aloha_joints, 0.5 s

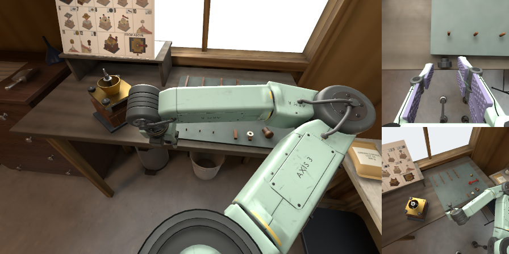R joints 45 101 -76 143 -94 93 98, 565 135 34, 37 0 -93, 1 -100 0, 43. Torso joints 619. Base. Camera 234 10 486, 66 9 -75, 13 -99 0
[0.794, 1.767, -1.326, 2.500, -1.637, 1.616, 1.709, 0.36, 0.619, 0.000, 0.000, 0.000]

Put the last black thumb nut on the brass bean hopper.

[0.790, 1.759, -1.357, 2.498, -1.667, 1.603, 1.708, 0.36, 0.619, 0.000, 0.000, 0.000]
